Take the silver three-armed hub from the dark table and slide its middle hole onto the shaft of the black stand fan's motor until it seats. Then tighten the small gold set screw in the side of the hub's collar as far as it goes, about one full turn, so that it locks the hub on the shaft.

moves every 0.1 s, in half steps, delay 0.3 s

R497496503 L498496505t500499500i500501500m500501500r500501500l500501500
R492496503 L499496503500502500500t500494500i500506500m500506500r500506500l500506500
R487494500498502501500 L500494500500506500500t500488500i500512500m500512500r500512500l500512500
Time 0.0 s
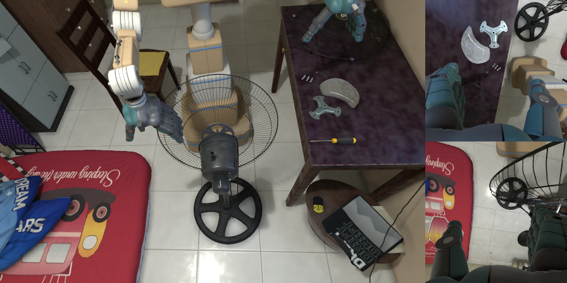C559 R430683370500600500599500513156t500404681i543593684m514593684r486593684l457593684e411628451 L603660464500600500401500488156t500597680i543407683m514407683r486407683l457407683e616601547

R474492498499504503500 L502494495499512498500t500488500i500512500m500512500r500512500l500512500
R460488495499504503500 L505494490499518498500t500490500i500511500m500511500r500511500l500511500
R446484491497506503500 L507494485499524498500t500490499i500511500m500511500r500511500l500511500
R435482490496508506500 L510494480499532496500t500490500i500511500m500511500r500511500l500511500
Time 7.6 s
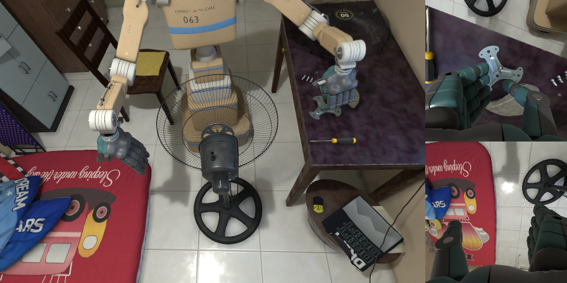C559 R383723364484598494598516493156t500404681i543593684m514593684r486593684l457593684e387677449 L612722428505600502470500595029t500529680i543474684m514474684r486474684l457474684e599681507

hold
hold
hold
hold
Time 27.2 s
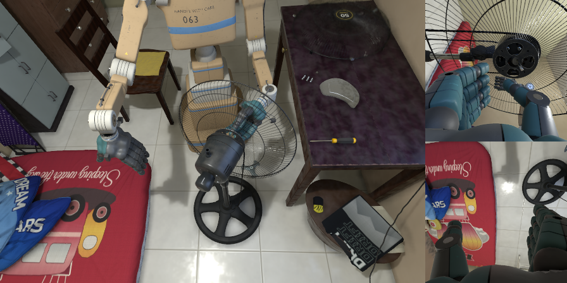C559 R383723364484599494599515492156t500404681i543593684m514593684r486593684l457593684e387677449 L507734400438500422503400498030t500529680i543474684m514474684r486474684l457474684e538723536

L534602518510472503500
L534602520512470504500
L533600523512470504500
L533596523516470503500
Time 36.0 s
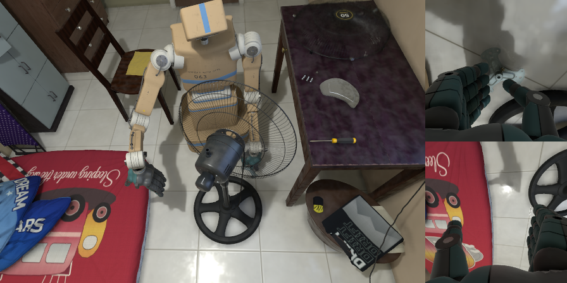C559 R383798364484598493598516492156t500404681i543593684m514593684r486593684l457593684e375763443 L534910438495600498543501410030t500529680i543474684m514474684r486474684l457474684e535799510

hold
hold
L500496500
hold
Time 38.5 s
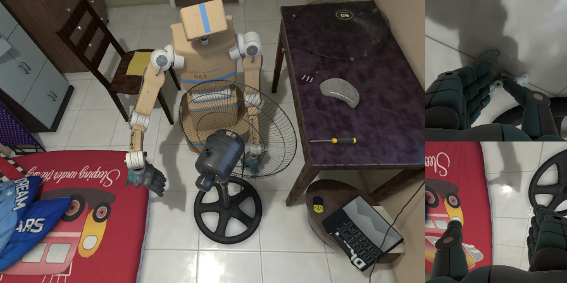C559 R383798364484598493598516492156t500404681i543593684m514593684r486593684l457593684e375763443 L535916438495600498543500410031t500530680i543473684m514473684r486473684l457473684e536798505

Li500506500m500506500r500506500l500506500
Li500506500m500506500r500506500l500506500
Li500506500m500506500r500506500l500506500
Li500506500m500506500r500506500l500506500
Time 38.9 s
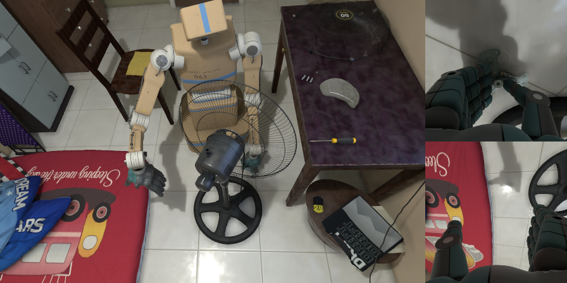C559 R383798364484598493598516492156t500404681i543593684m514593684r486593684l457593684e375763443 L535916438495600498543500410024t500530680i543480684m514480684r486480684l457480684e536798505

Li500506500m500506500r500506500l500506500
Lt500501501i500506500m500500499r500506500l500506500
Lt500496499i500502499m500502499r500502499l500502499
Lt500484495i500506497m500506497r500506497l500506497
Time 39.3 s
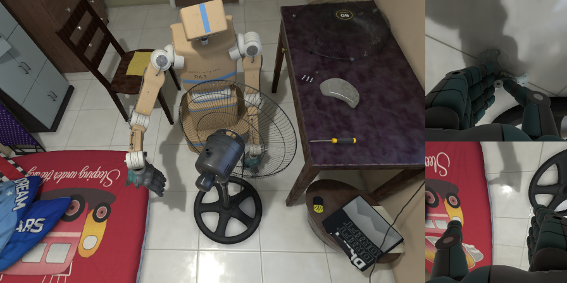C559 R383798364484598493598516492156t500404681i543593684m514593684r486593684l457593684e375763443 L535916438495600498543501410017t500530680i543488684m514488684r486488684l457488684e536798505

Lt500474490i500510495m500510495r500510495l500510495
Lt500472489i500511495m500511495r500511495l500511495
Lt500473489i500512495m500512495r500512495l500512495
hold
hold
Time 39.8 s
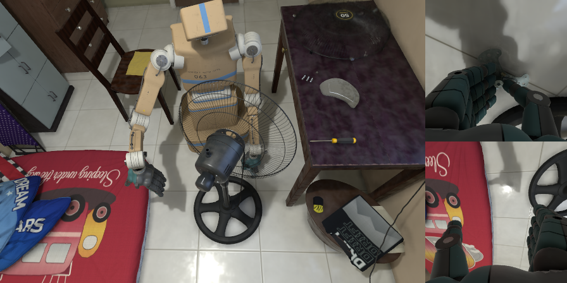C559 R383798364484598494598516492156t500404681i543593684m514593684r486593684l457593684e375763443 L535916438495600498543500410012t500527679i543490683m514490683r486490683l457490683e536798505

L501492502
L499486503
L499476503
L500466506
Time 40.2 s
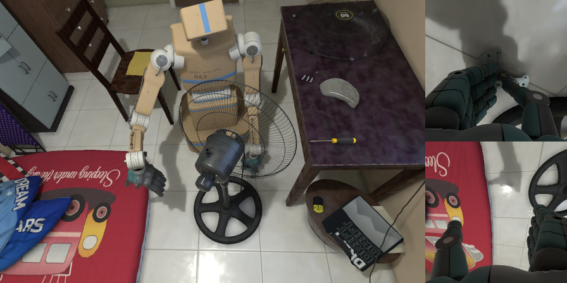C559 R383798364484598493598516492156t500404681i543593684m514593684r486593684l457593684e375763443 L535916438495600498543501410009t500526679i543491683m514491683r486491683l457491683e536798505

L500454513
L497446522
L496446525
L498452526
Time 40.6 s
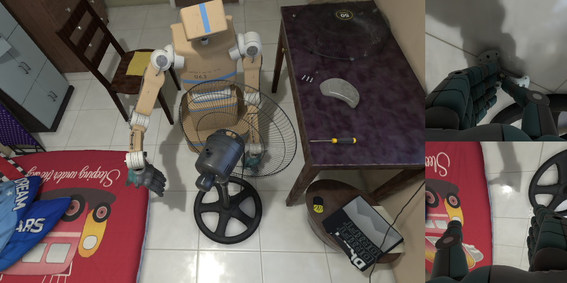C559 R383798364484598494598516492156t500404681i543593684m514593684r486593684l457593684e375763443 L535910439495600498543500410009t500525678i543491683m514490683r486491683l457491683e535800512

L499466522
L499478515
L498488507
hold
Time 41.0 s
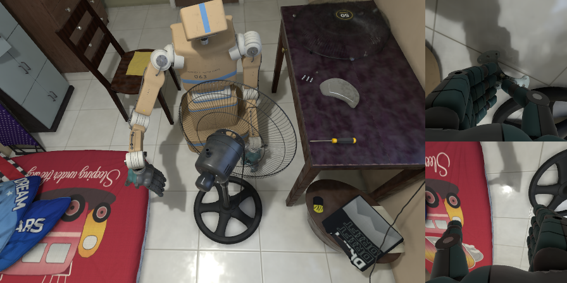C559 R383798364484598494598516492156t500404681i543593684m514593684r486593684l457593684e375763443 L534900444495600498543500410009t500525678i543491683m514490683r486491683l457491683e533800523

hold
hold
Lr500512494
hold
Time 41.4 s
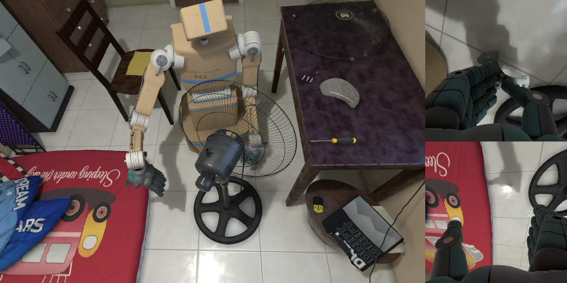C559 R383798364484598494598516492156t500404681i543593684m514593684r486593684l457593684e375763443 L534898445495600498543500410009t500525678i543491683m514490683r486491683l457491683e533800524

hold
L499498498
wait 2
L501496502t500477491
hold
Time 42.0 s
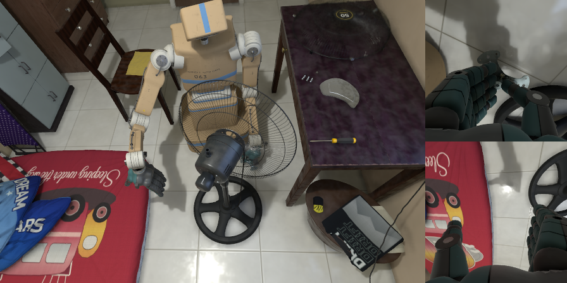C559 R383798364484598493598516492156t500404681i543593684m514593684r486593684l457593684e375763443 L534899445495600498543500410009t500525678i543491683m514490683r486491683l457491683e533800523

R501492502 L500494500
R501484502e509490497 L501486497e500492494
R503474501e512478498 L501476497e500480494
R503464501e515468499 L501466497497500499500e499470492
R501458502498500501500e515460501 L499462498e499462492
R501452502e515454501 L499454498e499456492
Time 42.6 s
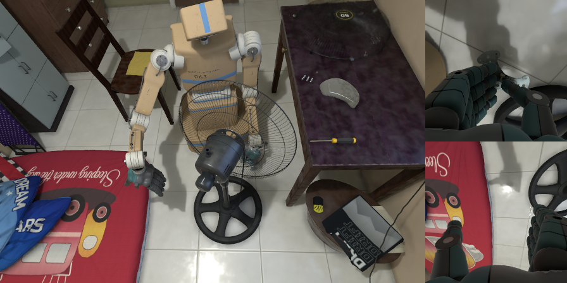C559 R383796364484598493598516492156t500404681i543593684m514593684r486593684l457593684e376760443 L534897445495600498543500410009t500525678i543491683m514490683r486491683l457491683e533798523

R501444502e515448499 L500446500e500456494
R501444502e514448497 L501446502e501456496
R501448502e514450497 L500448500e502456495
R501454502e515452499 L501454502e502456493
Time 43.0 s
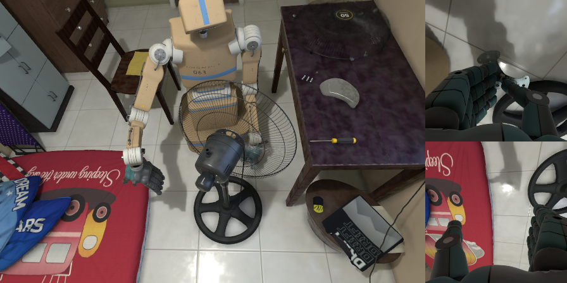C559 R383787364484598493598516492156t500404681i543593684m514593684r486593684l457593684e377750444 L534888444496600497543499410009t500525678i543491683m514490683r486491683l457491683e532790524

R501456502e515452499 L501456502e501456491
R501454502e515452499 L500454500r500513493e501456491
R501456502e515452499 L500456500e501456491
R503454501e513452500 L501456502e501456491
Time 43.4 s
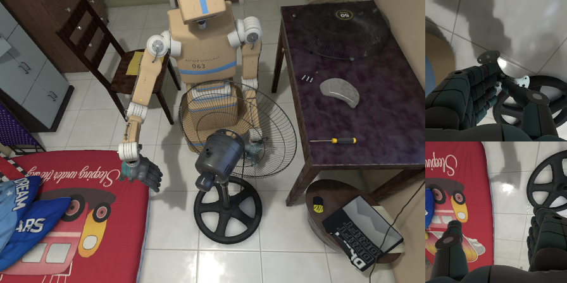C559 R383777364484598493598516492156t500404681i543593684m514593684r486593684l457593684e379740445 L534878444496600497543499410009t500525678i543491683m514490683r486491683l457491683e532780524

R503456503e513452500 L501458502e501456491
R501458504e513452500 L500458500e503456490
R501456502e513450500 L501456502e501456491
R501456502e513450500 L501456502e501456491
